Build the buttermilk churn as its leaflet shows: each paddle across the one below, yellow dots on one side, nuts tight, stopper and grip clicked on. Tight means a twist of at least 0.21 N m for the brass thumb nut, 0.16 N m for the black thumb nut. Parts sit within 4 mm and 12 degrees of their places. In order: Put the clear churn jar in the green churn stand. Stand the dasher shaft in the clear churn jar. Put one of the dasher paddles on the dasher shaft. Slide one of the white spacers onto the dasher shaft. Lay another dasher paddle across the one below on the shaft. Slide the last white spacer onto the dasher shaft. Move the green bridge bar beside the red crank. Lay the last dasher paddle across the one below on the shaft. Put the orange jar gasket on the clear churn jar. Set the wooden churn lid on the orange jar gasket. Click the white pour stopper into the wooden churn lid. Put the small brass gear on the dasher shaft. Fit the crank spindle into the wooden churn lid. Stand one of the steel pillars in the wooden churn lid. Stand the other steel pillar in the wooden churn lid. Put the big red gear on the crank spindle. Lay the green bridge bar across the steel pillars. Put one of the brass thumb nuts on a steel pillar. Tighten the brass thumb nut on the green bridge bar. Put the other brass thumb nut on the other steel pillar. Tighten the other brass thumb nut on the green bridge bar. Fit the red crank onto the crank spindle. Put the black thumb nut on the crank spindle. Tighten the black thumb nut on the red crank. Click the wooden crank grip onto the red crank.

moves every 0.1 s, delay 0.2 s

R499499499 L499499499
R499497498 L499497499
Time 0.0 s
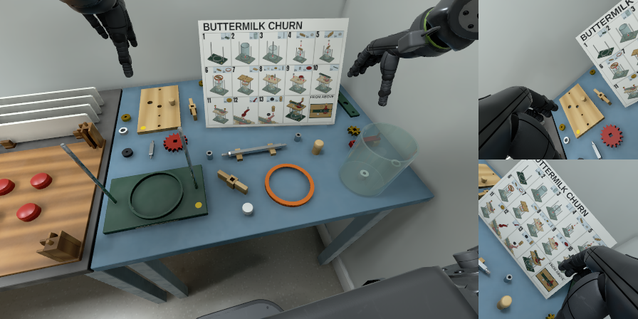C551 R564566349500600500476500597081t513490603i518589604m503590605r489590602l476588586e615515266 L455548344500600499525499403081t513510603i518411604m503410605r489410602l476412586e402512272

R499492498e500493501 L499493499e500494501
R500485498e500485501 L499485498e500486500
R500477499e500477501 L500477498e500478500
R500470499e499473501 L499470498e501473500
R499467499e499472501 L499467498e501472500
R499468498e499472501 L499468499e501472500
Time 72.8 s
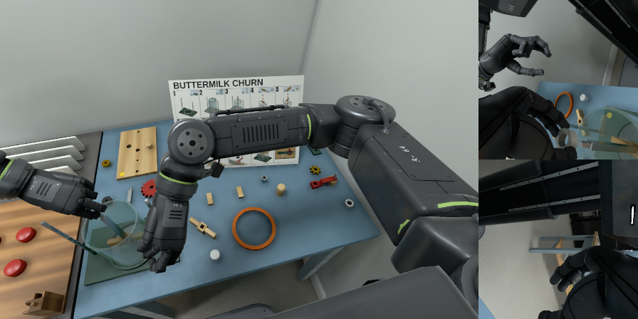C551 R465602283441580487525503403032t513517605i520561605m506561605r492534555l482533550e554571324 L428603302509596526404501527019t514478604i520447606m505447604r491464547l482465543e372548233

L501504502
hold
L501501499499500500500
hold
hold
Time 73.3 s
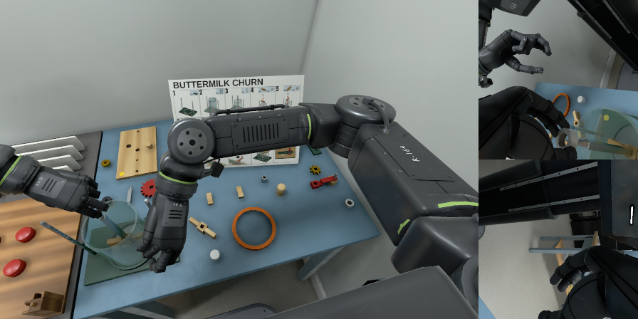C551 R465602283441580487525503403032t513517605i520561605m506561605r492534555l482533550e554571324 L428604302508597521404502527019t514478604i520447606m505447604r491464547l482465543e373547236

hold
L502503500498500505500
L503506501497500508500
L503507500497500508500
L502506500
L501507499t499492498m500503499r500500501l500501501
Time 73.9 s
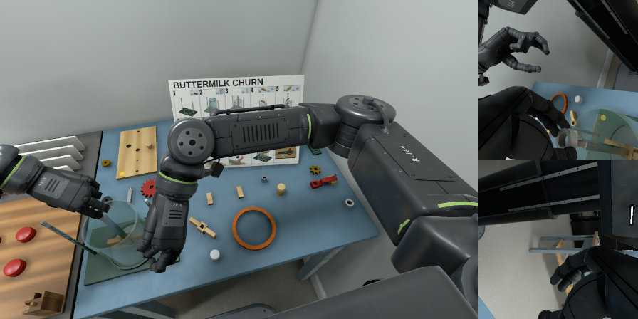C551 R465602283441580487525503403032t513517605i520561605m506561605r492534555l482533550e554571324 L428606302505598519404499527019t514478604i520447606m505447604r491464547l482465543e373546238

L501508499
L501510499
L501511499
L501511500
L502510499
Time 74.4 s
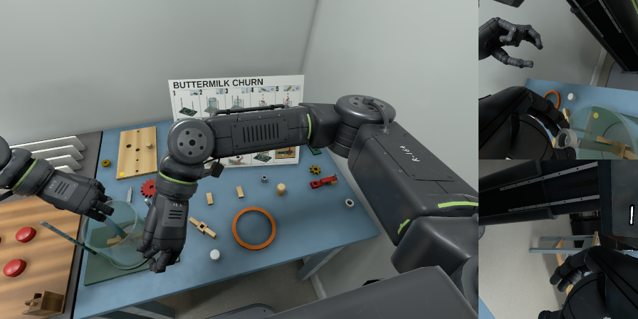C551 R465602283441580487525503403032t513517605i520561605m506561605r492534555l482533550e554571324 L428610302501598517404496527019t512478604i520447606m505446605r492464548l482466544e374547241

L502506499
hold
L501500499t502492499m500504499
hold
hold
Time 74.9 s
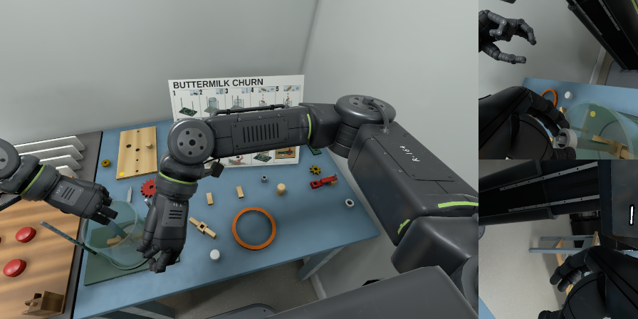C551 R465602283441580487525503403032t513517605i520561605m506561605r492534555l482533550e554571324 L428613302501598518404496527019t512478604i520447606m505446605r492464548l482466544e374548241

L500507499503500496500
L499513499505500492500
L499517499505500492500
L500514499504500494500t500494499i499503499m500503499
L501508499502501498500t500498500i500501500m500501500
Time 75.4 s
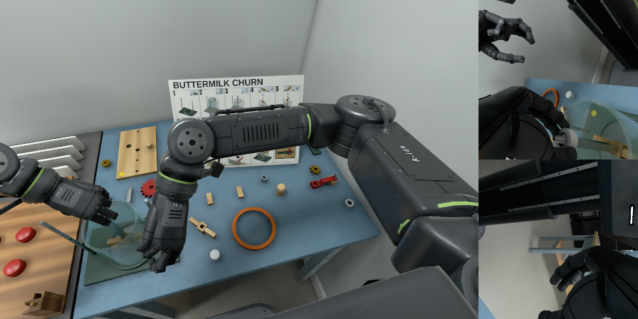C551 R465602283441580487525503403032t513517605i520561605m506561605r492534555l482533550e554571324 L428616302506598521404500527019t513478605i520447606m506446605r492464548l482466544e373550239

Lt500501500i500499500m500499500
Lt500501500i500498500m500498500
L501500499500500500500t500502500i500498500m500498500
Lt500502500i500497500m500497500
Lt500505500i500493500m500494500r500500501l500500501
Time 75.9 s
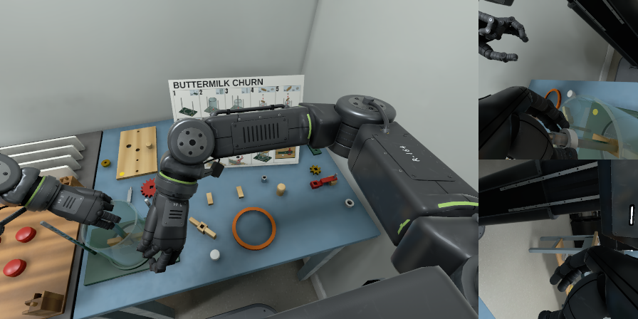C551 R465602283441580487525503403032t513517605i520561605m506561605r492534555l482533550e554571324 L428619303509597523404502528022t513480605i520446606m506445605r492464548l482466544e373551239

Li500492500m500493500l500500502
Lr500503503l500500503
Lr500502503
Lr500501502l500500502
Lr500500502
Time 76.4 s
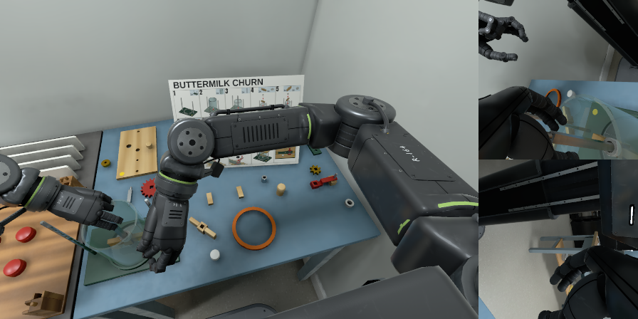C551 R465602283441580487525503403032t513517605i520561605m506561605r492534555l482533550e554571324 L427619303509597523404503527034t513484605i520437606m506438605r492465550l481466546e373551239

Ll500500501
Lr500501502
R501498499 L501497499r500500502l501500501
R501494499e500494500 L501493499r500500502l501501502e500492502
R501486499e500487500 L501486499e500485502
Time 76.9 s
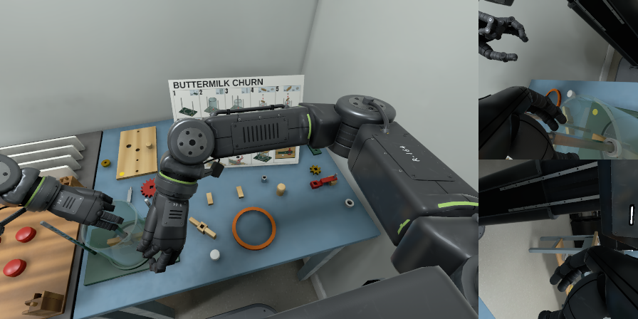C551 R465602283441580487525503403032t513517605i520561605m506561605r492534555l482533550e554571324 L427619303509597523404503528036t513485605i520437606m506437605r492467554l481466548e373551239

R502478499e500479500 L502478500e500478502
R502472499e500475500 L502471500e500475501
R502469499e500472500 L502468499e500473500
R501468499e499471500 L501468499e500472500
R501469499e499471500 L501469499e500471501
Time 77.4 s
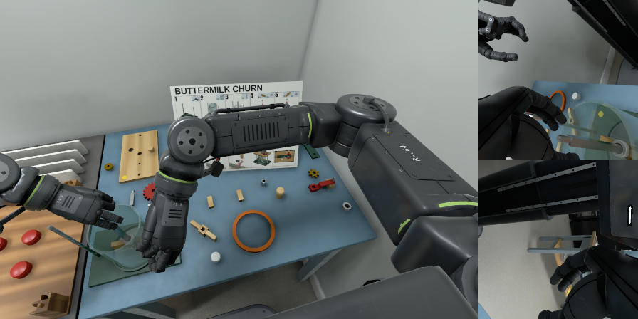C551 R465601283441580487525503403032t513517605i520561605m506561605r492534555l482533550e554570324 L428618303509597523404503528036t513485605i520437606m506437605r492467555l482467550e373551238

R501470500e500472500 L501471499e500471502
R501472500e500472500 L501471499e500471502
R501473500e500472500 L501472499e500472502
R502472499e500472500 L501471500e500472502
R502472499e500473500 L501472499e500473502
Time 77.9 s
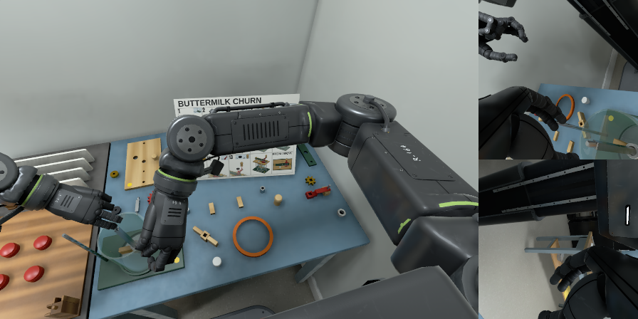C551 R465601283441580487525503403032t513517605i520561605m506561605r492534555l482533550e554570324 L427617302509597523404503528036t513485605i520437606m506437605r492467555l482467550e373551238

R502472499e500474500 L502472499e500473502
R501474499e500475500 L502474499e500474502
R501475499e500475500 L502475499e500475502
R501475499e500475500 L501475499e500475502
R501478499e500477499 L501478499e500476503
